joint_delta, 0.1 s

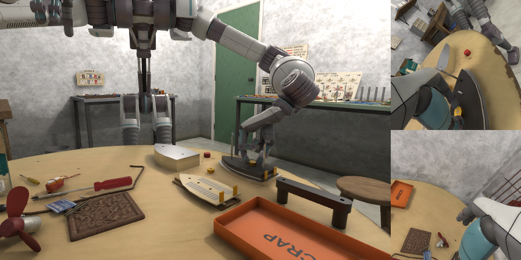R joints 81 58 -51 131 -127 93 -120, 614 -212 422, 0 0 -100, 100 0 0, 119, tips 21 -14 152, 30 130 154, 6 130 155. L joints 59 55 -58 87 106 -71 -119, 622 294 53, 27 -20 -94, 61 79 0, 6, tips 22 -40 152, 24 -78 154, 8 -54 88. Torso joints 502. Base. Camera 1236 -54 291, -95 25 -21, 25 97 0

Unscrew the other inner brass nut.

R499500500499500500500500 L448546517577459676704494t501493498i501508498m500500496 B500500500
